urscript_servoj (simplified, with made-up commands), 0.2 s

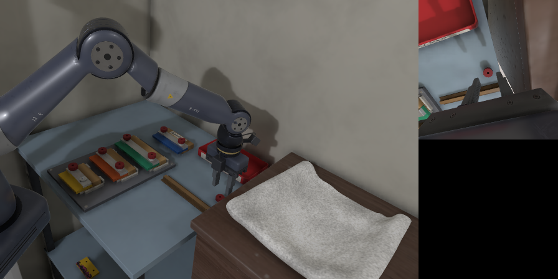R joints 63 59 56 0 65 -29, 330 -523 58, 0 0 -100, -55 -84 0, 38. Torso joints 531. Camera -380 -543 652, 84 9 -53, 17 -98 10
servoj([1.0946, 1.0258, 0.9799, 0.0022, 1.1357, -0.5146])
rq_move(166)
set_torso([0.531])

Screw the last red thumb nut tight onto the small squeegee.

servoj([1.0938, 1.0264, 0.9812, 0.0023, 1.1347, -0.5138])
